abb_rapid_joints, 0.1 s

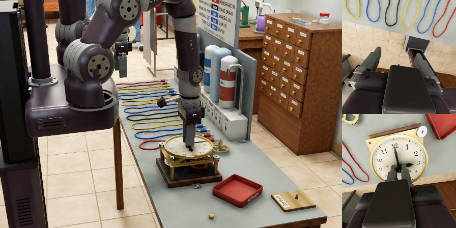R joints -18 35 26 109 -1 9 22, 372 -86 118, 0 0 -100, -4 -100 0, 16. L joints 43 -1 34 126 0 21 -44, 238 355 235, 0 -1 -100, -1 -100 1, 94. Torso joints 784. Base. Camera -47 -1241 711, 27 88 -38, 96 -29 1
T_ROB_R: MoveAbsJ [-18.4,35.5,25.9,109.1,-1.3,9.4,22.0], vmax, fine, tool0;
T_ROB_R: g_MoveTo 16.2;
T_ROB_L: MoveAbsJ [43.3,-0.6,34.2,125.6,0.2,21.2,-44.0], vmax, fine, tool0;
T_ROB_L: g_MoveTo 94.0;
Set_torso [784.4];
Set_base [0.0,0.0,0.0];

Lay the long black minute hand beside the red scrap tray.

T_ROB_R: MoveAbsJ [-18.5,35.7,25.8,108.9,-1.2,9.7,22.0], vmax, fine, tool0;
T_ROB_R: g_MoveTo 0.0;
Set_base [0.0,0.2,0.0];
